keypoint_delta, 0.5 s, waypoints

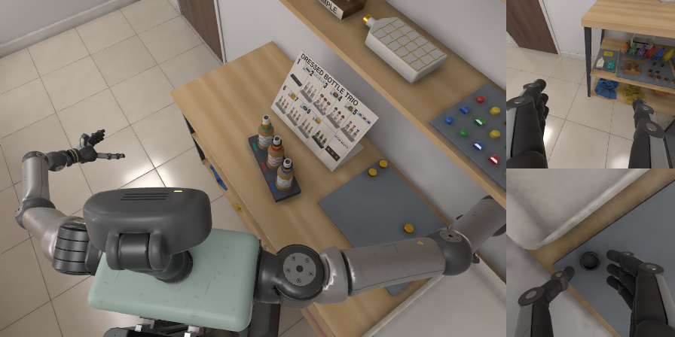R 674 1105 230, 1 100 -1, -100 1 -5, 49, tips 0 -34 145, 23 32 147, 0 33 146, -23 32 147. L -661 1136 665, 55 56 62, 72 6 -69, 126, tips 0 76 145, 23 -74 146, 0 -73 147, -23 -74 147. Base. Camera 1155, -2 90 43, 100 3 0

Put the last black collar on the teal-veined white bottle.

R500524500496499500505499501t500501500i500499500m500499500r500499500 L500500500t500500500i500500500m500500500r500500500 B500500500
